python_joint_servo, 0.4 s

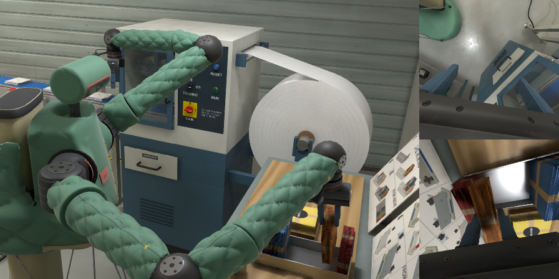R joints 90 53 -71 95 89 -97 -25, 843 -344 175, 18 9 -98, -91 40 -13, 31. L joints 123 12 57 132 50 86 28, 80 648 283, 0 0 -100, 0 100 0, 110. Torso joints 518. Base. Camera 452 -1373 837, 4 92 -38, 100 -3 4
right.servo_j([1.575, 0.926, -1.240, 1.662, 1.546, -1.700, -0.442])
right.gripper.move(0.031)
left.servo_j([2.144, 0.217, 0.989, 2.297, 0.878, 1.497, 0.488])
left.gripper.move(0.110)
torso.move(0.518)
base.move(0.000, 0.000, 0.000)

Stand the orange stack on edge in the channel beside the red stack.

right.servo_j([1.558, 0.937, -1.251, 1.675, 1.525, -1.699, -0.447])
right.gripper.move(0.026)
